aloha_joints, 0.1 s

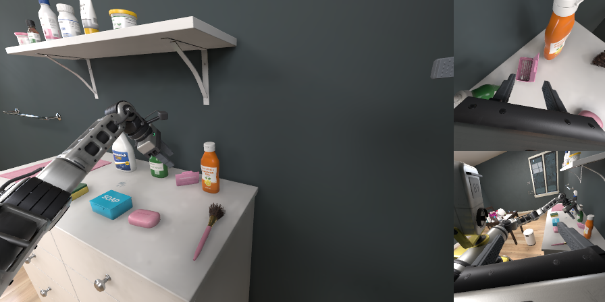R joints 75 31 -18 90 -46 88 -27, 376 -102 1296, -29 95 -12, 96 29 0, 110. L joints 71 55 -31 56 -105 87 -63, 590 482 1030, 54 -25 -80, -72 -63 -29, 56. Torso joints 367. Camera 124 40 1281, 85 40 -34, 43 -90 0
[1.239, 0.952, -0.541, 0.978, -1.830, 1.519, -1.094, 0.51, 1.313, 0.533, -0.321, 1.572, -0.798, 1.529, -0.476, 1.00, 0.367]

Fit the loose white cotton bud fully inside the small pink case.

done
